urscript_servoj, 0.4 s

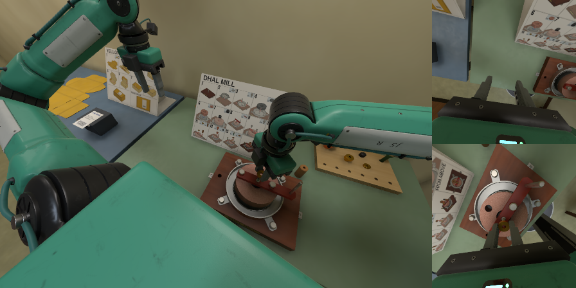R joints 101 12 -91 120 -79 86 -33, 368 49 166, 0 0 -100, -64 -77 0, 24. L joints 136 88 -103 122 110 -116 49, 368 460 300, 0 0 -100, 17 -99 0, 53. Torso joints 561. Base. Camera 118 46 547, 54 36 -76, 56 -83 0
servoj([1.7714, 0.2033, -1.5853, 2.0887, -1.3870, 1.4946, -0.5702]) # right
rq_move(199) # right
servoj([2.3673, 1.5396, -1.7976, 2.1360, 1.9189, -2.0263, 0.8482]) # left
rq_move(131) # left
set_torso([0.561])
set_base([0.000, 0.000, 0.0000])

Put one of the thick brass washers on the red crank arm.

servoj([1.7604, 0.1999, -1.6190, 2.0921, -1.4142, 1.4677, -0.5677]) # right
rq_move(255) # right
servoj([2.3669, 1.5406, -1.7979, 2.1364, 1.9181, -2.0258, 0.8475]) # left
set_base([0.000, 0.000, 0.0005])
